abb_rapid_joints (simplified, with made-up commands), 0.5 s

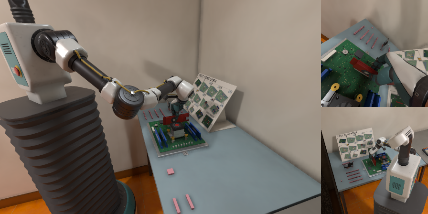R joints 5 52 88 81 -69 -55, 422 -448 89, 1 -1 -100, 67 74 0, 9, tips 16 35 124, 24 59 125, 7 59 125, -10 43 56, -22 42 51. Torso joints 424. Base. Camera -285 -822 510, 75 52 -41, 54 -84 -6
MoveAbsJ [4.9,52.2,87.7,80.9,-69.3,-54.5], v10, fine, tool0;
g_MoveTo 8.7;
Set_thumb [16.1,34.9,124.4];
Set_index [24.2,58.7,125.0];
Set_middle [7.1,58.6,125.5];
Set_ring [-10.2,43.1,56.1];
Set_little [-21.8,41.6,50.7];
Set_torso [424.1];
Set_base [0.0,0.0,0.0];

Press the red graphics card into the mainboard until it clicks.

MoveAbsJ [6.2,50.3,85.4,79.7,-70.5,-56.6], v20, fine, tool0;
g_MoveTo 0.0;
Set_thumb [18.4,56.0,116.3];
Set_index [21.6,49.3,122.3];
Set_middle [5.5,48.3,121.0];
Set_ring [-10.4,43.4,56.0];
Set_little [-21.4,41.6,50.6];
